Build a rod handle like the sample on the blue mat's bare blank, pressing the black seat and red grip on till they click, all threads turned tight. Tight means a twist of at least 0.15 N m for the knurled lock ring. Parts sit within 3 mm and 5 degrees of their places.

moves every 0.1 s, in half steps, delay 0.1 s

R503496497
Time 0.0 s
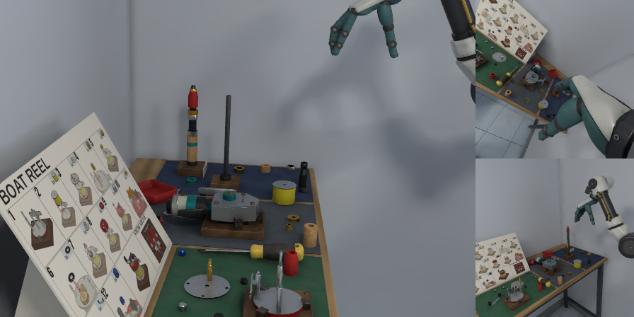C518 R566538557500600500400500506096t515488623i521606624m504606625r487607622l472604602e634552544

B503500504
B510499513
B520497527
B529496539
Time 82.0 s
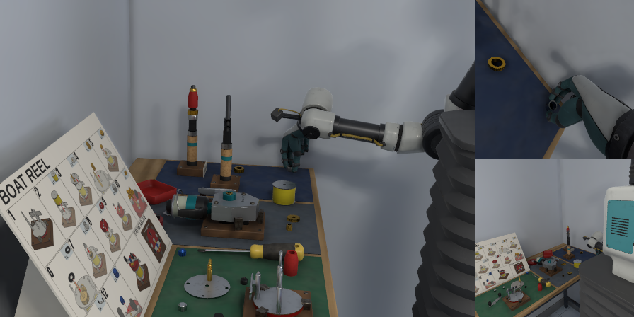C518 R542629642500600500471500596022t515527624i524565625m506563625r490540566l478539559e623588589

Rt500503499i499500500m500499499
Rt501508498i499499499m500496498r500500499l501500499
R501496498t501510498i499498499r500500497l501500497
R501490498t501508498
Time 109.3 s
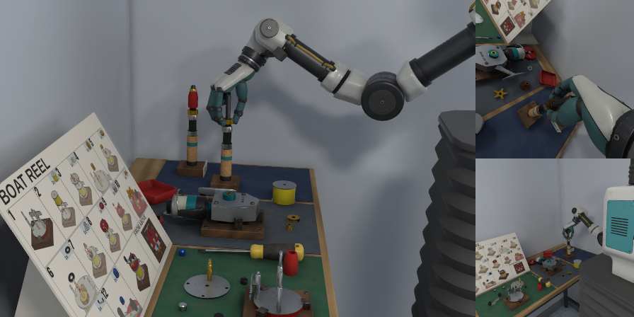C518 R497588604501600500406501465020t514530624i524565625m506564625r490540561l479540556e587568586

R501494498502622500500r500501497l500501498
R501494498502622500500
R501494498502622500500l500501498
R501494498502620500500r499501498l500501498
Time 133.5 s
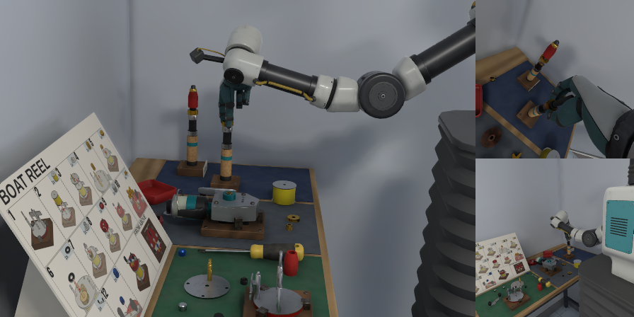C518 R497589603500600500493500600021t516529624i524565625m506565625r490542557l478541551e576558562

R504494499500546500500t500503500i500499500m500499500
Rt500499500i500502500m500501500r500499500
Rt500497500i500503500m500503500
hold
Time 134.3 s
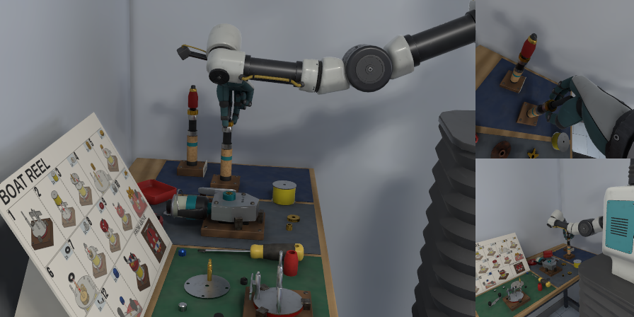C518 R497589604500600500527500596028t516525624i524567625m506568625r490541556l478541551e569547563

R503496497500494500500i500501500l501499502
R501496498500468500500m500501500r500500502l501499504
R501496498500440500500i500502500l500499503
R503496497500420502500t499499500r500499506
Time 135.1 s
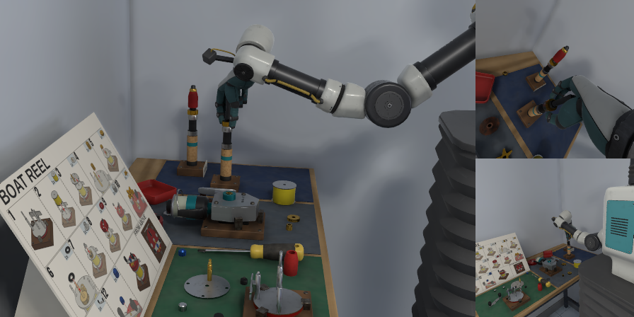C518 R497589603501600499453501588030t515524624i524569625m507569625r490540565l478539557e581565562

R501496498500394502500
R501496498500394500500l500500502
R501496498500394500500
R501496498500394500500
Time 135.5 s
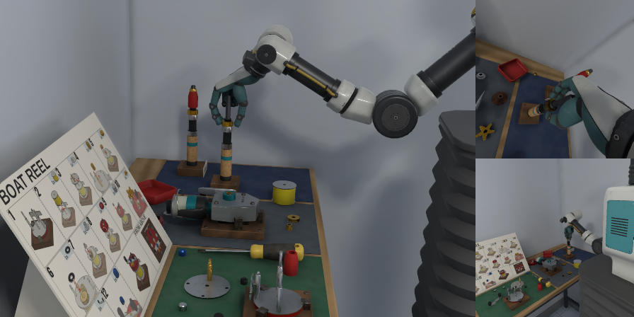C518 R497589604500600500410500543030t515524624i524569625m507569625r490540566l479539559e588572570

R501496498500396500500
R501496498500394500500t500505500i500496500m500495500
R501496498500394500500
R502498500498412499500t500505500i500496500m500495500
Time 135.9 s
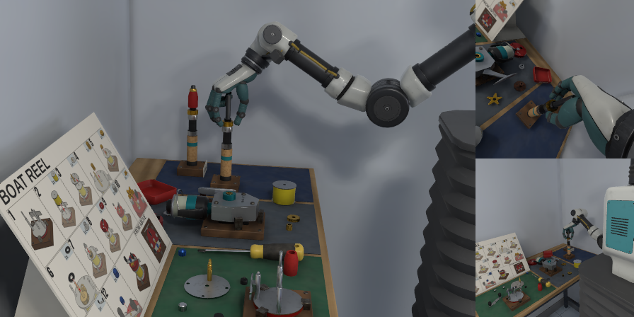C518 R497589603500600501407500464025t515527624i524567625m507567625r490540566l478539560e588569584

R502498500498450499500t500499500i500496500m500500499
R503498497500500500500t500501499i500501500m500499499
R503498497500554500500t500507498i499498499m500496498r500500499l501500499
R503498497500588500500t501513497i499496499m500493498r500500497l501500497
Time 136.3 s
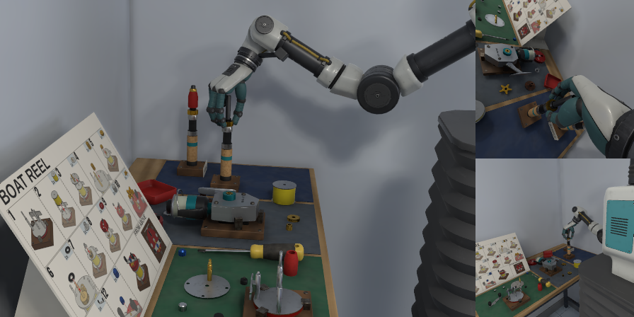C518 R497589604500600500417500444023t515527624i524566625m506566625r490540566l478539560e584563590

R503498497500604500500t502513497i499495499
R501496498500606500500t502513497i499493499m499492498r500500497l501500497
R501496498500606500500t502514496i499492498m499491497r500500497
R501496498502606500500t502515496m499490497l500500498
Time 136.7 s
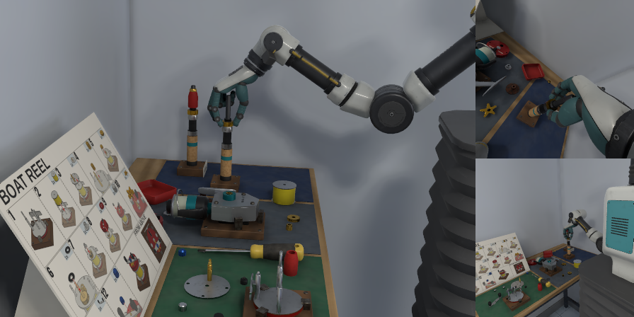C518 R497589604500600499400500509020t515530624i524565625m506565625r490540562l479539556e589572579

R501498498502606500500m500491497r500500497l500500498
R501496498502606500500l500500498
R502496500502608500500m500492497r500501497l500501498
R501496498501606498500
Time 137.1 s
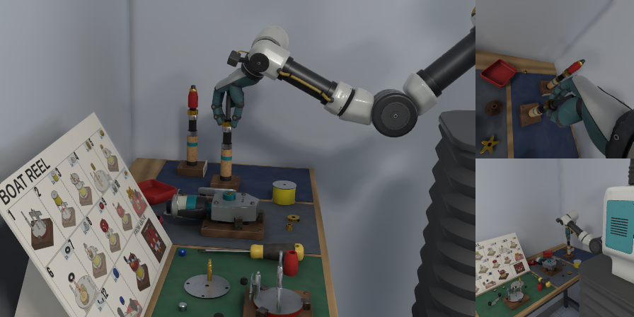C518 R497589603500600499431500573020t515530624i524565625m506565625r490540559l479540554e586571566

R501496498500606500500t501513496i498494498m500493497r500501498l500501498
R502496500500600500500t501511497i499495498m500494498r500501499
R502496500502590500500t501513496i499494498r500501499l500501499
R502496500502580500500t501514496m499493498
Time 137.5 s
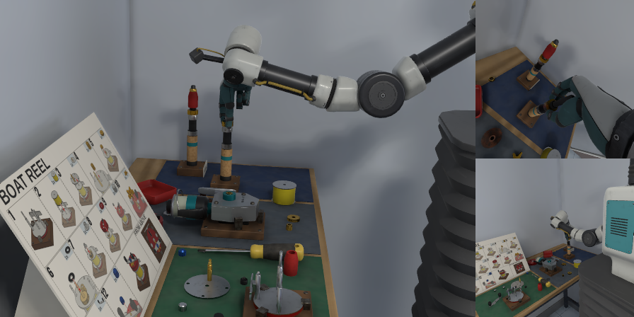C518 R497589603500600499494501600020t515529624i524564625m507564625r490541557l478541552e577560562

R504496499500558500500t501507498i499497499m500497499
R504496499500530500500t501500500i500501500m501500500r500499500l500499500
Rt500498500i500503500m500503500
Rt500497500i500504500m500504500
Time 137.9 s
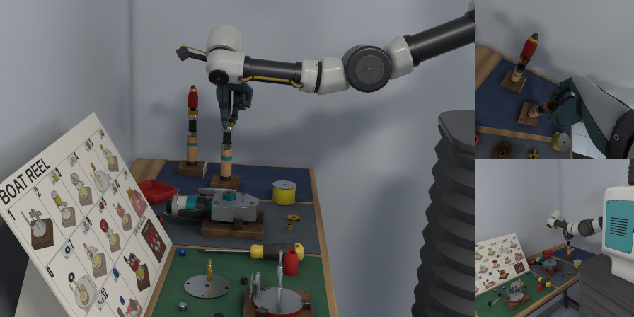C518 R497589604501600500527500596023t515527624i524565625m507565625r490541557l478541551e569547563

hold
Ri500501500
Rm500501500r500500501l501500501
Rr500500504l501498502
Ri500500501r500499504l501499505
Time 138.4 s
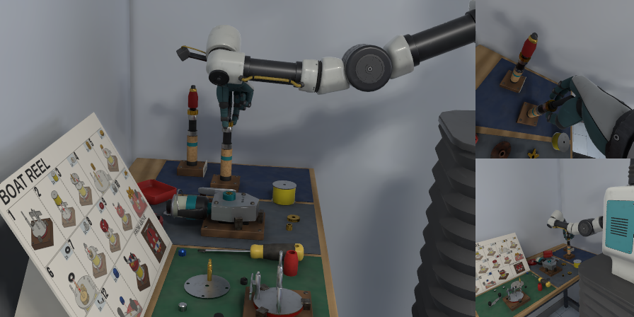C518 R497589604501600500527500596029t515525624i524568625m507569625r490540557l478540552e569547563

R501496498500494502500i500501501r500500506
R501496498500468502500l500500503
R503496497500440500500r499501503l500500502
R503496497500422500500r500500502l500500502
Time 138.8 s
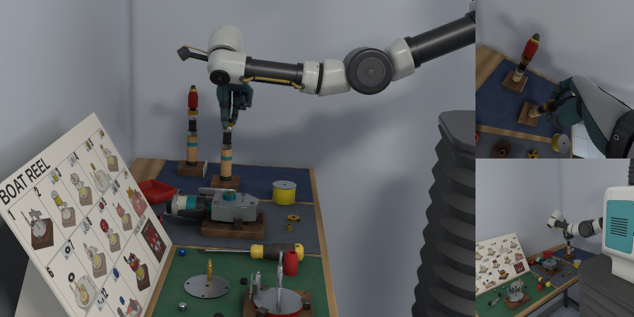C518 R497589604500600500520500598029t515525624i524569626m507569625r491540563l479539557e571550563

R503496497500406500500r500500502
R504498499500392500500l500500502
R504496499502384500500
R502494500502384501500
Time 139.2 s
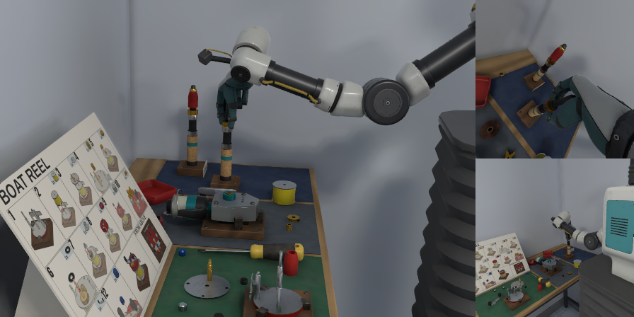C518 R497590603500600499459501591029t515525624i524569626m507569625r490540566l479539559e581566562

R500496498500382502500
R501496498500384500500
R501496498500382500500
R501496498500382500500t500505500i500494500m500495500
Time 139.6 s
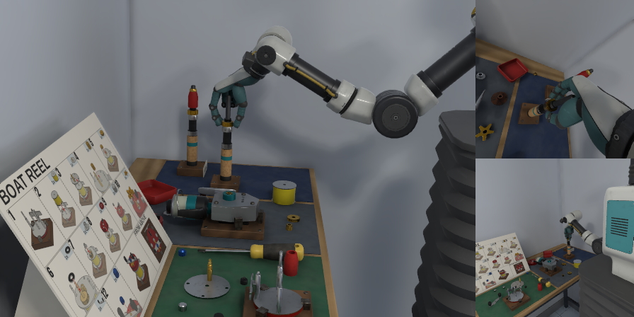C518 R497589604500600500406500534029t515525624i524569626m507569625r490540566l478539560e588573572

R501496498500382500500
R501494498498392500500i500493500m500494500
R501496498498430500500i499497499m500498499
R503496497498480499500t500508498i499496498m500497498r500500498l501500498
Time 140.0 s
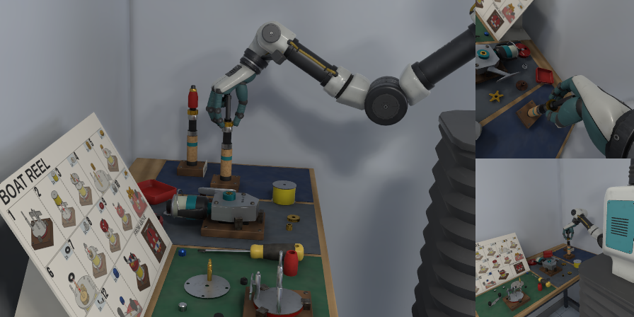C518 R497589604500600501409500458022t515528625i524565626m507565626r490540566l478539560e587567587

R503496497500544498500t500514496i499494497m499495497r500500497
R503496497500588500500t500514496i499493498m499494498l501500497
R503496497500612500500t501514496i499492498m500493498r500500497
R501494498500618500500r500500497l501500497
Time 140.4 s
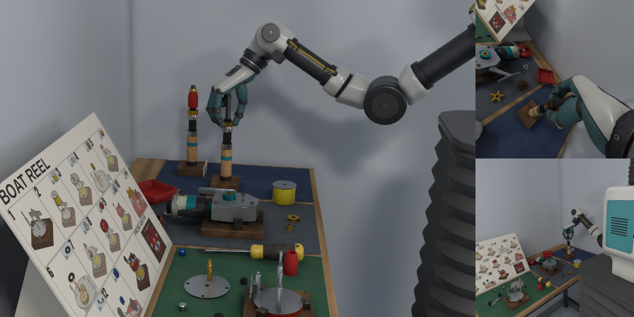C518 R497590604500600500403500474020t514529624i524564625m506565625r490540563l479539557e588569584

R501494498500618500500t502512497m500492497r500500497
R502496500502618500500r500500497l500500498
R502496500502618500500t503513497r500500497l500500498
R501494498502618500500
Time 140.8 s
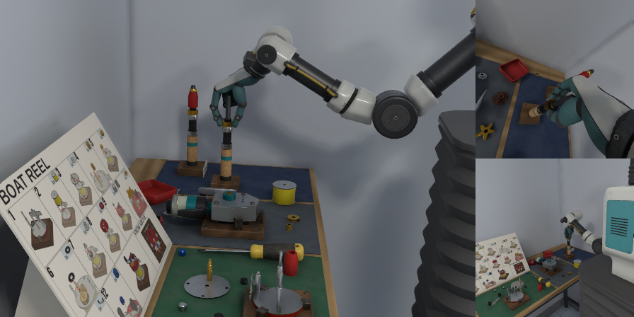C518 R497590603500600499414501551020t515529624i525564625m506565625r491540560l479539554e588572568

R501494498502618500500t502513496r499501498l500501498
R501494498502614500500
R502494500502602500500
R502494500500588500500i498492498m500494498r500501499l500501499
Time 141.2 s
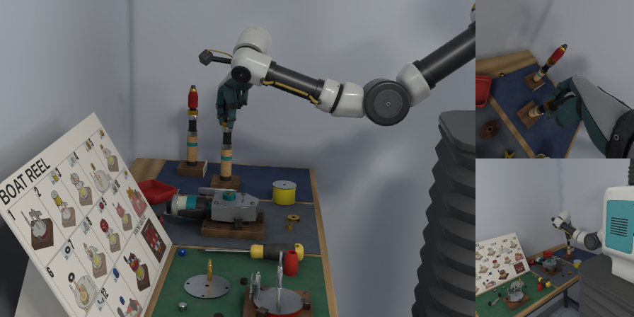C518 R497590603500600500476500597020t516529624i525564625m506564625r490541557l479540552e579562562

R504494499500574500500
R504494499500546500500
Rt502512497i499494498r500502499l500501500
Rt502511497m499495498
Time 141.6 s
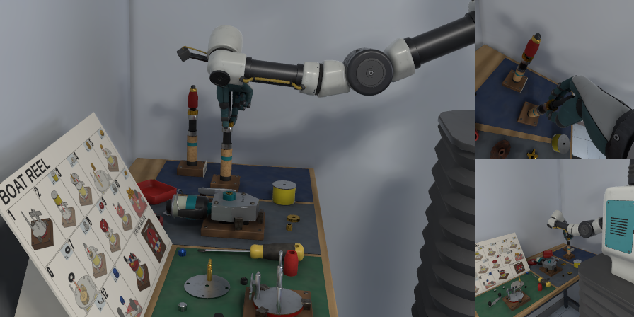C518 R497590604500600500526500597020t514529624i524563626m507564625r490541556l478541551e569548563

Rt503512497
Rt503513497m500494498
Rt501506498i499497499m500497499
Rt500499500i500501500m500501500
R506494499t500498500i500502500m500503500
R506492499t500496500i500504500m500505500
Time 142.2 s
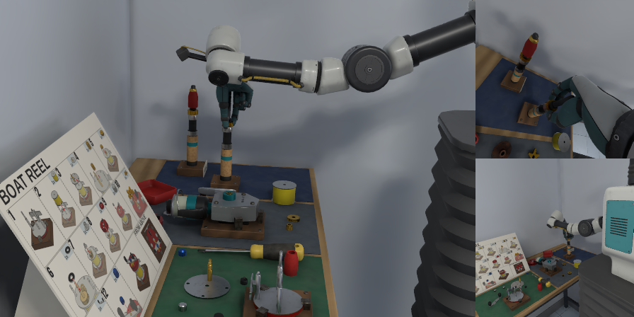C518 R497589604501600500527500596021t514528624i525564625m506564625r490543556l478542551e569547563

R506494499500480500500
R503496497500450500500
R503498497500426500500t501500500i500502500r500498504l501498502
R503496497500414502500l500499503
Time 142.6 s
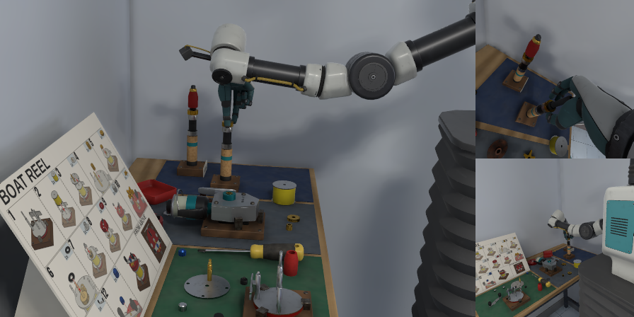C518 R497589604501600500513500599030t514524624i525568625m506569625r490543556l478542551e572553563

R503496497500410502500i499501500r500498507l500498505
R503498497500410500500l500499504
R501496498502424500500r500500504l500500502
R501496498502456500500r500500502l501500502
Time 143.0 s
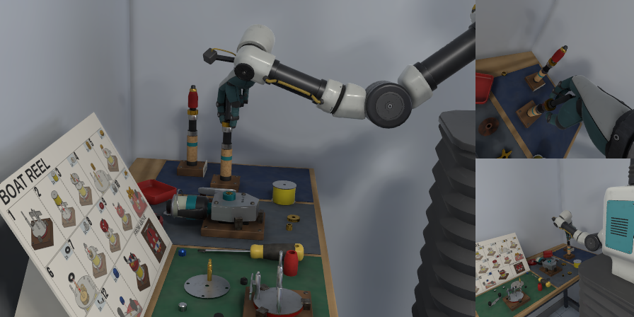C518 R498589604500600499455501589031t515524624i524569625m506569625r490540563l478540556e582567562

Rr500500502
Rl500500502
Rt500505500i500495500m500495500r500500501l500499502
hold
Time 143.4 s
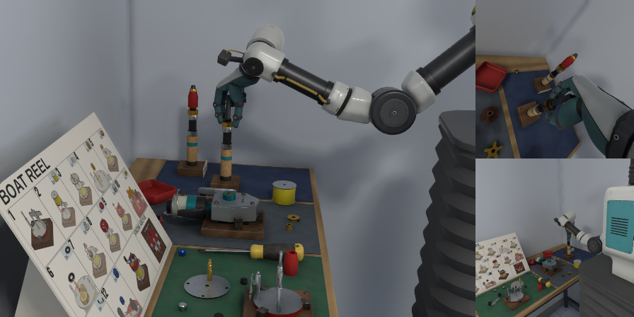C518 R498589604500600500439500579031t515524624i524569625m506569625r490540565l479540558e585569563

Rt500504500i500499500m500495500
Rt500504500m500495500
R501496498t500501500m500499499
Rt500505499i499494499m500497499l500501499
Rt501512496i499490498m500494497r500500497l501500498
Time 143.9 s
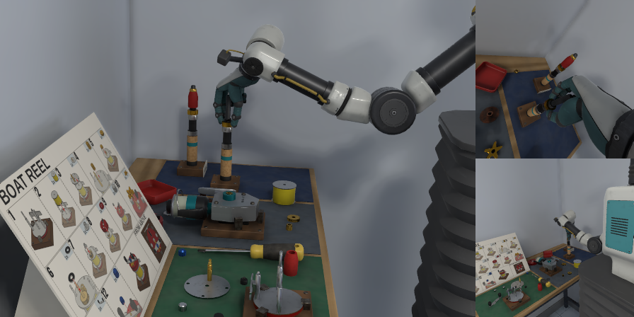C518 R498589604500600500439500579023t515529624i524568626m506565626r490540566l479539560e584569563

Rt502519494i499488497m499490496l501500497
R501496498500506500500t502514496i499491498m500493497r500500497l501501497
R501496498500516500500r500500497l501500497
R501496498500524500500i498491497m500495498r500500497l500500498
R501496498500528502500r500500497l500500498
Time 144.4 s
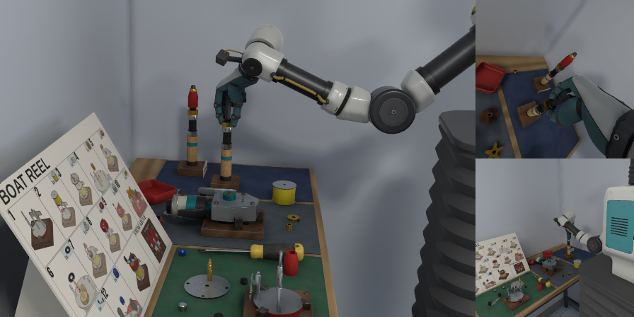C518 R498589604501600500443500582019t515530624i524566626m506562625r490540562l479540556e584568563

R501496498500530502500
R503496497500530500500t504517495i498491498m500494498r500501497l500501498
R501496498500530500500t506519494i498490497m500493497l500501498
R501496498500528500500t507521493i498489497m500491497l500501498
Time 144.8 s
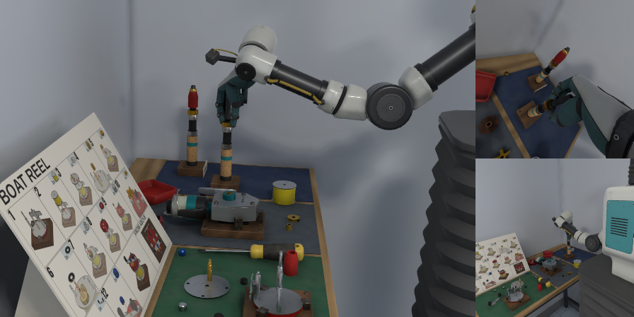C518 R497589604500600500460500591019t512530624i524565625m506563625r491540559l479540553e582566562

R501496498500528500500m499491496r499501499
R504496499500530500500r499501499l500501499
R502496500500530500500
R502496500502530500500
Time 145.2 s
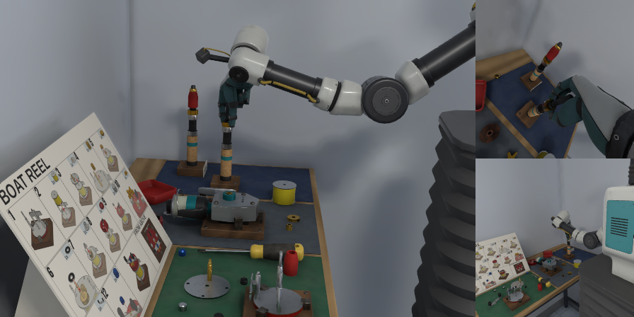C518 R497589604500600500478500598018t511531624i524565625m506562625r490542557l478541551e579562561

R502496500502530500500t510521493r500501499
R504496499500530500500
R502496500500530500500
R500496498500530500500t512521492i498488496m500496498
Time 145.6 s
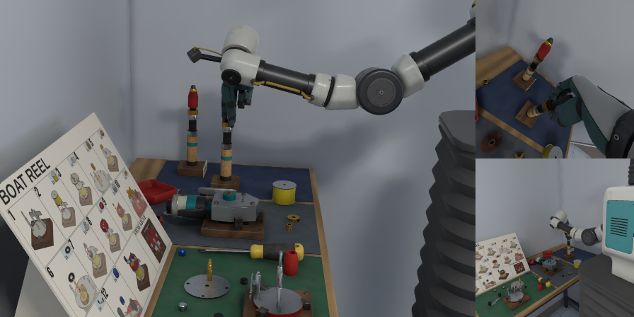C518 R498589604500600500498500600017t511531623i524565625m505560624r490542556l478542551e575558562

R498496499500526500500
hold
hold
hold
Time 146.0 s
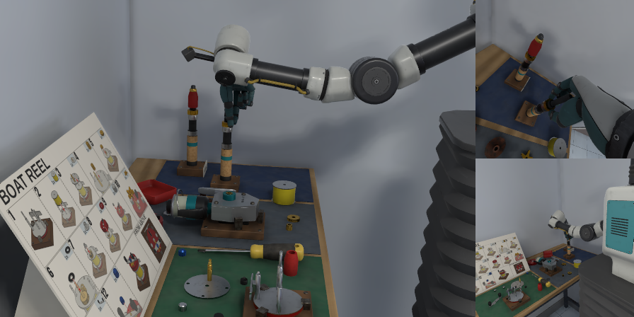C518 R498589603501600500514500599016t511531623i525565625m505559623r490543556l478542551e572553562

R498494500500514500500t513520493i497487496m500497500
R498494500500524500500
R498496500500520502500
Rt514521493
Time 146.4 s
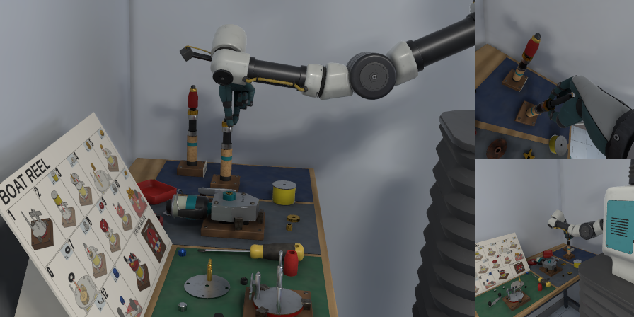C518 R498589603501600500522500598016t511531623i524565625m505560624r490543556l478542551e570550563

hold
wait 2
Rt507511497i498494498m500498499
Rt499500500i500501500m500500501
Rt500498500i500502500m500502500
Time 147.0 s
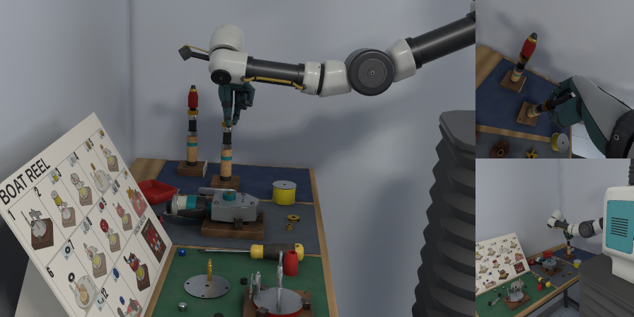C518 R498589603500600500525500597017t512530624i524565625m505560624r490543556l478542551e570549563

Rt501497500i500504500m500504500
Rt503496500i500505500m500508500r500499502l500499501
Rt504496500i500503500m500507500r500497503l501497503
Rt505497500r500498506l501498505
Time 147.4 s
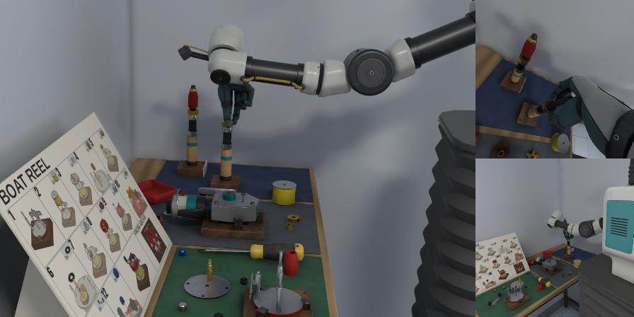C518 R497589604500600500525500597026t511526624i524569625m505565624r490542556l478541551e570549563

R503496497t503499501m501502501r500499504
Rr500500503l500500502
Rr500500502l500500502
Rt500501500r500500502
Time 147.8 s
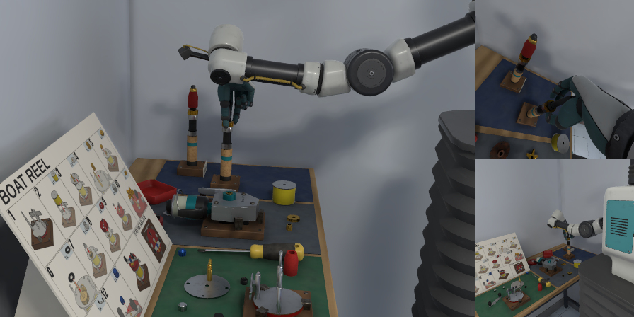C518 R498589604500600500525500597032t515523625i524570625m506570626r490540563l478539556e570549563

Rr500500502l500500502
Rr500500502
R501496498500494500500r500500502l501500502
R501496498500468500500
R501496498500438500500
R503498497500418500500
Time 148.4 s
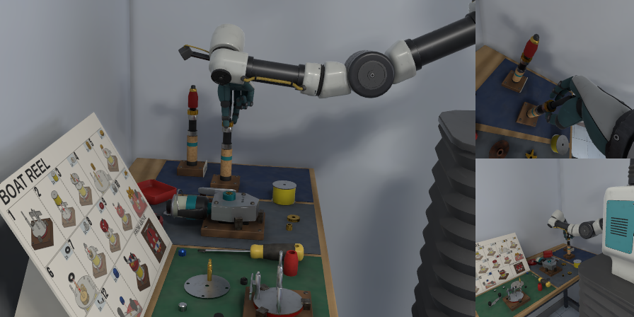C518 R497589604500600500518500598031t515524625i524570625m506570626r490540566l479539559e571551563

R503496497500410500500
R504496499502410500500
R502496500502414500500
R501496498502442500500
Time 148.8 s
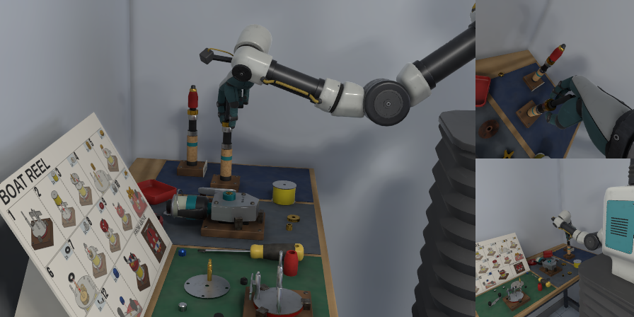C518 R498589604500600500460500592031t515524625i524570625m506570626r490540566l479539560e581566562

R501496498500474500500
hold
Rt500505500i500495500m500495500
Rm500494500
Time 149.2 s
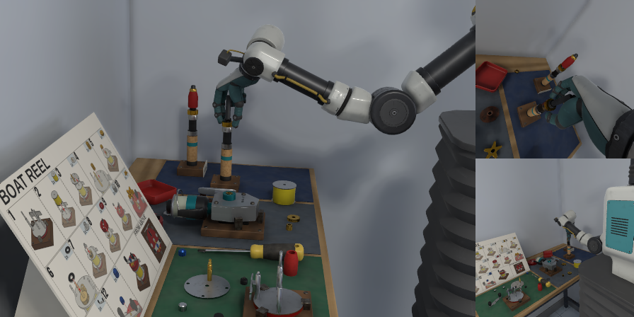C518 R498589604500600500438500578031t515524625i524570625m506570626r490540566l479539560e585569563

Rt500505500i500495500m500494500
Rt500505500i499500500m500494500
Rt500504499i499497499m500497499
Rt501515495i499491497m499493496r500501498l500500498
Rt502522492i499487496m499490494r500500497l500500497
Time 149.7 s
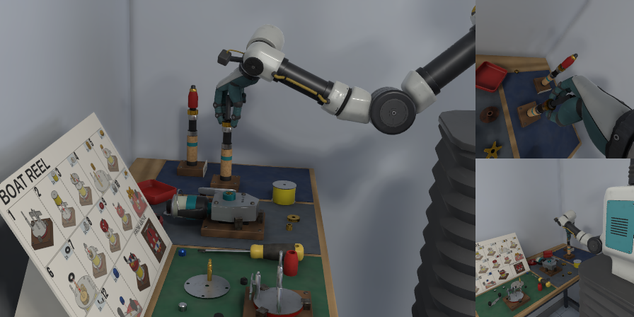C518 R498589604500600500438500579022t516528625i524567626m507563626r490540566l479539560e585569564

Rr500500497l501500497
Ri498488497m500490496r500500497l501501497
R501494498500510502500r500500497
R501494498500520502500t501520493r500500497l500500498
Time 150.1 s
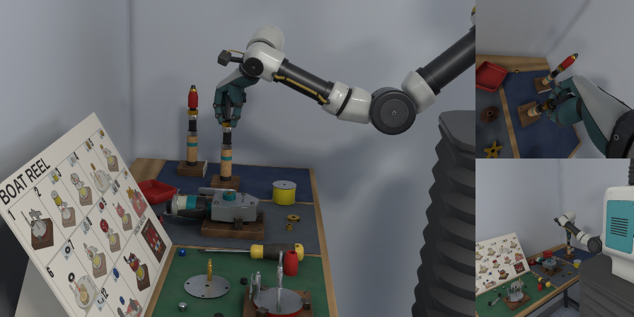C518 R498589604500600500438500579019t516530624i525566625m506563625r490540562l479539556e585569563

R501496498500528500500r500500497l500500498
R501496498500530500500
R501496498500530500500t503520493r500501498l500501498
R501496498500528500500
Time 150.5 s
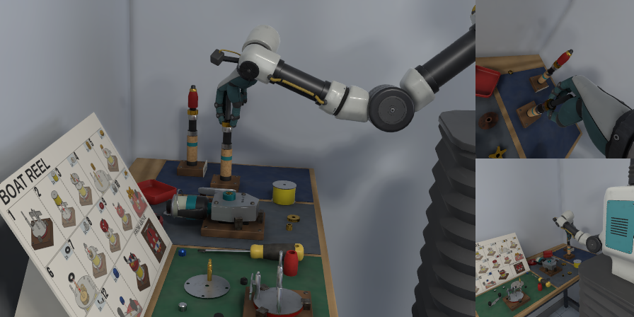C518 R498589604500600500449500586019t514530624i525566625m506562625r490540559l479540554e583567562

R501496498500528500500t506520493r499501498
R501496498500530500500t507523492i497487496m500489496l500501499
R501494498500530500500t508526490i497486495m499488495r500501499
R501496498500530500500t510529489i497484495m499486494r500502499l500501499
